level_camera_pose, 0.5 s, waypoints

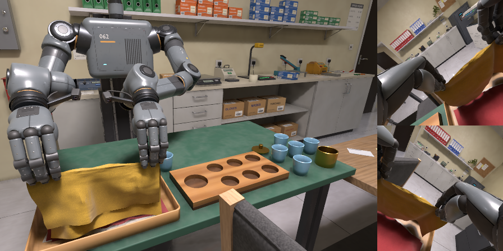R -249 219 352, 21 94 -28, 43 -34 -84, 0, tips 17 41 122, 24 57 123, 6 57 124, -13 53 121. L -88 231 426, 8 94 -33, -34 34 88, 0, tips 16 -40 125, 24 -53 126, 6 -53 125, -13 -48 121. Base. Camera 381, 0 34 94, 100 -1 0
R438555338521594472543466416000t500500500i500500500m500500500r500500500 L478558356508594467466534588000t500500500i500500500m500500500r500500500 B500500500

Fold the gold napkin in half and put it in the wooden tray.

R437559339t501504499i500497499m500499500 L478559358508594467466533588000t502485495i499511496m500504498r499500500
